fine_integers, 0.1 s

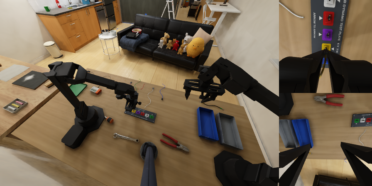R 265 -149 274, 6 -8 -99, 0 100 -8, 66. L 227 186 45, -1 -2 -100, -100 -1 1, 7. Camera -88 25 663, 59 21 -78, 33 -94 0
26485,-14871,27449,-106,30780,-1255,6600,22743,18594,4498,22145,-21942,98,683

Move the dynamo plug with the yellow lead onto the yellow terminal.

26483,-14859,27445,-107,30772,-1231,6600,22715,18640,4218,22145,-21944,96,0
